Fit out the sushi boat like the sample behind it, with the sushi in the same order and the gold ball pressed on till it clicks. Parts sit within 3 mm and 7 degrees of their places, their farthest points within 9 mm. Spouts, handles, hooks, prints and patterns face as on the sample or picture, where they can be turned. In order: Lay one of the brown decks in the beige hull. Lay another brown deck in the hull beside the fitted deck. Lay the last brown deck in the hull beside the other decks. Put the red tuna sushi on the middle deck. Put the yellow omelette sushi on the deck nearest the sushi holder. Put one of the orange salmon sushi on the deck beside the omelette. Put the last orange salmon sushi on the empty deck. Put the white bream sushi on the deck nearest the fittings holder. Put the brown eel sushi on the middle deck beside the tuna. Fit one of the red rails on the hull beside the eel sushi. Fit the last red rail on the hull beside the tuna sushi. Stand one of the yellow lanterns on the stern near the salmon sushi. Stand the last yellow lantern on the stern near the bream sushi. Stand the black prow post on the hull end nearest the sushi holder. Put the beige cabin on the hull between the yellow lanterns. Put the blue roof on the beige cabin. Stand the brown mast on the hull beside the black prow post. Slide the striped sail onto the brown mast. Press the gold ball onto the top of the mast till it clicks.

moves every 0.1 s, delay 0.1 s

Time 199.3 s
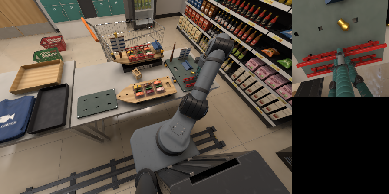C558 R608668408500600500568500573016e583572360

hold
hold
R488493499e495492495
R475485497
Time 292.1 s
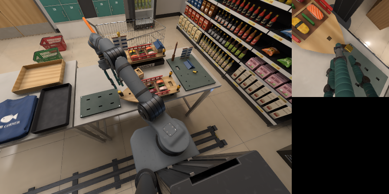C558 R453649372530586459519453414053e466578356

R525505545509493509500
R523507547509492509500
R523507547509492509500
R523506547510493510500
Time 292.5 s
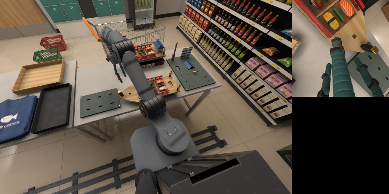C558 R464652394520595476536470412083e477574361

R523505547510493510500
R524506547510492510500
R523508546510492510500
R522510543510493509500
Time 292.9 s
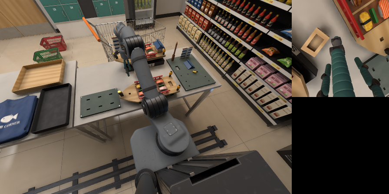C558 R474655414507599491549489414083e488573366

R520512538509494508500
R516512530507495507500
R511510521505496505500
R505505510
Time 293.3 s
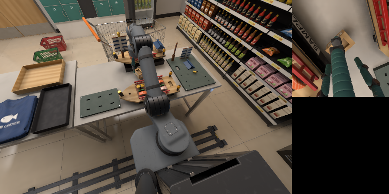C558 R481660426499600500555501417083e496574370

hold
R499500500
hold
R499497500
